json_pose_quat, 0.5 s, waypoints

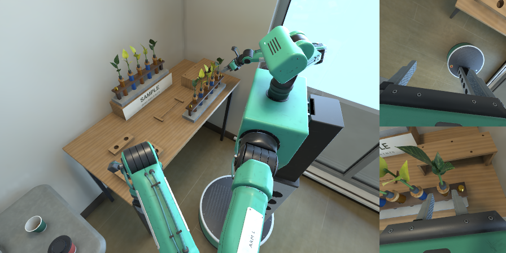R 356 -627 1057, 69 -16 -70, -23 -97 0, 38. L 364 432 1223, 0 0 -100, 0 -100 0, 110. Base. Camera 157 639 1852, 23 -62 -75, -94 -35 0
{"right": {"position": [0.356, -0.627, 1.057], "rotation": [0.043, 0.916, -0.106, 0.383], "gripper": 0.038}, "left": {"position": [0.364, 0.432, 1.223], "rotation": [0.000, 1.000, 0.000, -0.001], "gripper": 0.110}, "base": [0.000, 0.000, 0.000]}

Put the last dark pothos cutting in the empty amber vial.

{"right": {"position": [0.329, -0.621, 1.111], "rotation": [0.043, 0.917, -0.105, 0.383]}, "left": {"position": [0.364, 0.433, 1.222], "rotation": [0.001, 1.000, 0.000, -0.002]}}
